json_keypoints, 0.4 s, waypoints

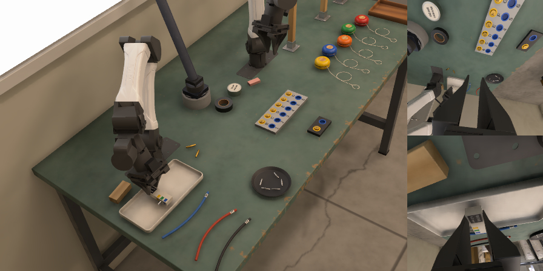R 158 -410 30, 41 -1 -91, 2 100 0, 26. L 236 118 227, 3 -43 -90, 100 7 0, 22. Camera 903 -955 1081, -49 53 -69, 78 61 -9
{"right": {"points": [108.2, -409.6, 139.7, 157.3, -433.2, 30.4, 158.1, -387.4, 30.5]}, "left": {"points": [232.2, 169.3, 335.0, 256.8, 119.6, 226.5, 215.2, 116.5, 226.6]}}

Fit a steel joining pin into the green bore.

{"right": {"points": [107.1, -409.5, 128.3, 156.0, -427.8, 18.8, 156.6, -392.1, 18.9]}, "left": {"points": [232.2, 169.3, 334.9, 256.8, 119.6, 226.4, 215.3, 116.6, 226.4]}}
